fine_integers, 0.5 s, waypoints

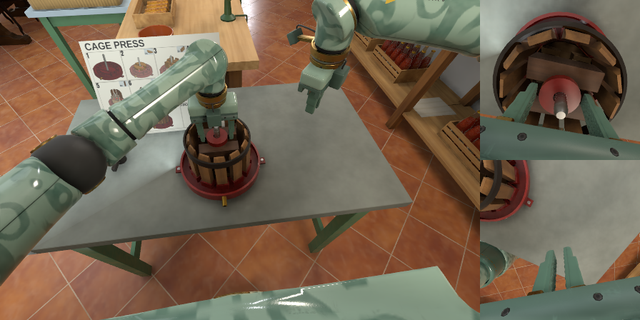R 503 -237 242, 6 -8 -100, 70 -71 10, 13. L 523 -1 148, 0 0 -100, -1 -100 0, 66. Base. Camera 122 -10 592, 57 -8 -82, -13 -99 0
50294,-23709,24194,28189,11561,443,1280,52336,-79,14829,31402,-129,-30,6585,0,0,0

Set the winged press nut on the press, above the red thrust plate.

50295,-23699,24205,28189,11561,445,1281,52376,406,18602,31391,-133,4,6585,-1,-17,3
